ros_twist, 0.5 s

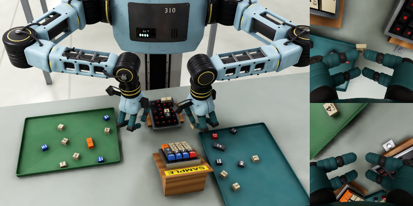R 380 -66 39, 3 8 -100, -89 47 1, 13, tips 19 -15 109, 19 14 109, -19 15 109, -19 -15 109. L 383 133 48, -3 8 -100, -89 -46 -1, 6, tips 19 10 109, 19 -11 110, -19 -8 108, -19 9 108. Base. Camera 1044 -3 781, -72 -1 -70, -1 100 0

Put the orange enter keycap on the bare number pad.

right_twist: {linear: {x: 0.107, y: -0.199, z: -0.026}, angular: {x: -0.01, y: 0.01, z: -1.05}}
right_gripper: {position: 0.014}
right_thumb: {thumb_x: 0.000, thumb_y: 0.000, thumb_z: 0.000}
right_index: {index_x: 0.000, index_y: 0.000, index_z: 0.000}
right_middle: {middle_x: 0.000, middle_y: 0.000, middle_z: 0.000}
right_ring: {ring_x: 0.000, ring_y: 0.000, ring_z: 0.000}
left_twist: {linear: {x: -0.106, y: -0.150, z: -0.009}, angular: {x: 0.00, y: -0.01, z: -0.43}}
left_gripper: {position: 0.000}
left_thumb: {thumb_x: 0.000, thumb_y: 0.000, thumb_z: 0.000}
left_index: {index_x: 0.000, index_y: 0.000, index_z: 0.000}
left_middle: {middle_x: 0.000, middle_y: 0.000, middle_z: 0.000}
left_ring: {ring_x: 0.000, ring_y: 0.000, ring_z: 0.000}
cmd_vel: {linear: {x: 0.000, y: 0.000}, angular: {z: 0.000}}
